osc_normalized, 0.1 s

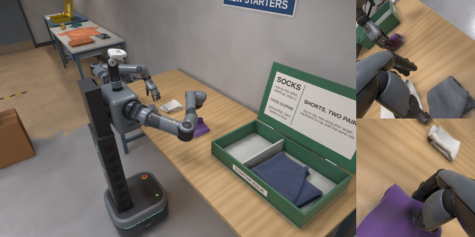R 490 -171 70, -1 -25 -97, 0 97 -25, 7, tips 18 39 122, 25 61 125, 6 62 125, -13 55 122. L 359 227 129, 0 0 -100, -11 99 0, 96, tips 17 13 122, 29 -105 124, 6 -107 125, -18 -107 121. Base. Camera -310 -1376 1076, 40 72 -56, 85 -52 -6

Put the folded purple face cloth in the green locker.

[0.002, -0.027, 0.053, 0.007, 0.001, -0.020, 1.00, 0.000, 0.006, -0.004, 0.000, 0.000, 0.000, 0.000, 0.000, 0.000, 0.000, 0.000, 0.000, 0.000, 0.000, 0.000, 0.000, 0.000, 0.000, -1.00, 0.000, 0.000, 0.000, 0.000, 0.000, 0.000, 0.000, 0.000, 0.000, 0.000, 0.000, 0.000, 0.000, 0.000, 0.000]
